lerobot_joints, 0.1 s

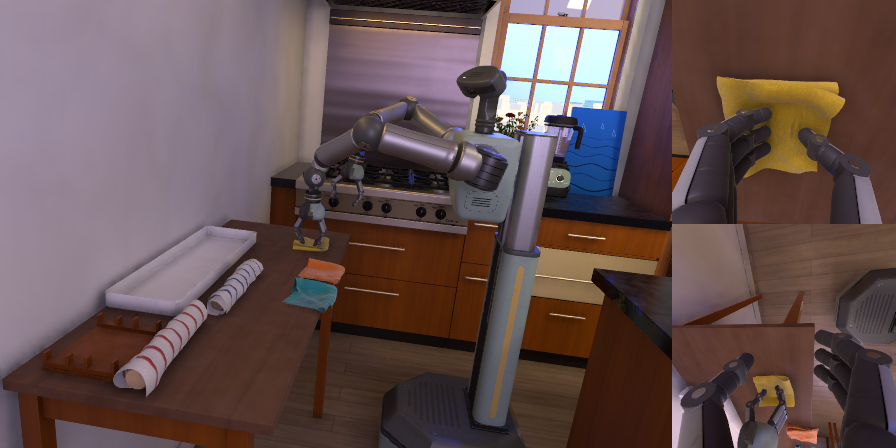R joints 124 43 -119 118 -66 9 -16, 518 -193 136, 19 9 -98, -98 1 -19, 70, tips 0 -45 145, 23 43 146, 0 43 146, -23 43 147. L joints 105 6 -124 75 -62 22 -17, 604 46 19, 1 0 -100, 100 4 1, 31, tips 0 26 145, 23 -23 146, 0 -23 146, -23 -22 146. Torso joints 687. Base. Camera 317 1675 545, 12 -96 -27, -99 -14 8
{"right_j1.pos": 123.9, "right_j2.pos": 43.2, "right_j3.pos": -119.2, "right_j4.pos": 118.4, "right_j5.pos": -65.9, "right_j6.pos": 9.5, "right_j7.pos": -16.1, "right_grip.pos": 56, "right_thumb_x.pos": 0.0, "right_thumb_y.pos": -44.6, "right_thumb_z.pos": 145.0, "right_index_x.pos": 23.0, "right_index_y.pos": 43.1, "right_index_z.pos": 146.5, "right_middle_x.pos": 0.0, "right_middle_y.pos": 43.4, "right_middle_z.pos": 146.4, "right_ring_x.pos": -23.0, "right_ring_y.pos": 43.0, "right_ring_z.pos": 146.5, "left_j1.pos": 105.0, "left_j2.pos": 5.8, "left_j3.pos": -123.9, "left_j4.pos": 74.8, "left_j5.pos": -61.6, "left_j6.pos": 22.2, "left_j7.pos": -17.2, "left_grip.pos": 24, "left_thumb_x.pos": 0.0, "left_thumb_y.pos": 25.7, "left_thumb_z.pos": 144.8, "left_index_x.pos": 23.0, "left_index_y.pos": -22.6, "left_index_z.pos": 146.1, "left_middle_x.pos": 0.0, "left_middle_y.pos": -22.6, "left_middle_z.pos": 146.3, "left_ring_x.pos": -23.0, "left_ring_y.pos": -22.1, "left_ring_z.pos": 146.0, "t1.pos": 686.9, "forward.pos": 0.0, "left.pos": 0.0, "turn_left.pos": 0.0}

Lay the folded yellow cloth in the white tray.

{"right_j1.pos": 123.9, "right_j2.pos": 43.1, "right_j3.pos": -119.2, "right_j4.pos": 118.4, "right_j5.pos": -65.9, "right_j6.pos": 9.5, "right_j7.pos": -16.2, "right_grip.pos": 56, "right_thumb_x.pos": 0.0, "right_thumb_y.pos": -43.6, "right_thumb_z.pos": 145.1, "right_index_x.pos": 23.0, "right_index_y.pos": 42.9, "right_index_z.pos": 146.4, "right_middle_x.pos": 0.0, "right_middle_y.pos": 43.5, "right_middle_z.pos": 146.4, "right_ring_x.pos": -23.0, "right_ring_y.pos": 42.6, "right_ring_z.pos": 146.5, "left_j1.pos": 105.3, "left_j2.pos": 7.6, "left_j3.pos": -122.9, "left_j4.pos": 79.6, "left_j5.pos": -61.6, "left_j6.pos": 19.9, "left_j7.pos": -15.6, "left_grip.pos": 26, "left_thumb_x.pos": 0.0, "left_thumb_y.pos": 25.5, "left_thumb_z.pos": 144.9, "left_index_x.pos": 23.0, "left_index_y.pos": -25.9, "left_index_z.pos": 147.0, "left_middle_x.pos": 0.0, "left_middle_y.pos": -25.2, "left_middle_z.pos": 147.1, "left_ring_x.pos": -23.0, "left_ring_y.pos": -25.3, "left_ring_z.pos": 147.0, "t1.pos": 686.7, "forward.pos": 0.0, "left.pos": -0.1, "turn_left.pos": 0.0}
